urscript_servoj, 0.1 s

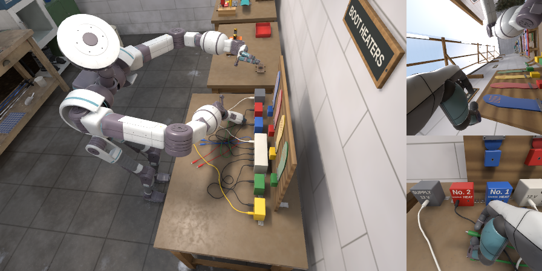R joints 116 15 -117 94 -138 47 -46, 758 179 2, 0 52 -86, 96 -24 -15, 10, tips 24 37 133, 26 79 135, 8 54 93. L joints 100 61 -75 83 16 49 15, 869 268 384, 81 -59 -6, 45 68 -57, 11, tips 24 -36 133, 26 -80 136, 9 -54 93. Torso joints 445. Base. Camera 802 -835 1127, -17 60 -78, 98 14 -11
servoj([2.0232, 0.2610, -2.0500, 1.6464, -2.4107, 0.8278, -0.8109]) # right
rq_move(234) # right
set_thumb([0.024, 0.037, 0.133]) # right
set_index([0.026, 0.079, 0.135]) # right
set_middle([0.008, 0.054, 0.093]) # right
servoj([1.7503, 1.0598, -1.3166, 1.4427, 0.2721, 0.8538, 0.2545]) # left
rq_move(232) # left
set_thumb([0.024, -0.036, 0.133]) # left
set_index([0.026, -0.080, 0.136]) # left
set_middle([0.009, -0.054, 0.093]) # left
set_torso([0.445])
set_base([0.000, 0.000, 0.0000])

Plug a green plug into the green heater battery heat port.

servoj([2.0215, 0.2605, -2.0509, 1.6442, -2.4065, 0.8245, -0.8134]) # right
rq_move(246) # right
set_thumb([0.024, 0.042, 0.133]) # right
set_index([0.026, 0.075, 0.135]) # right
servoj([1.7510, 1.0592, -1.3167, 1.4414, 0.2717, 0.8542, 0.2552]) # left
rq_move(231) # left
set_middle([0.009, -0.055, 0.093]) # left
set_base([0.000, 0.000, 0.0003])
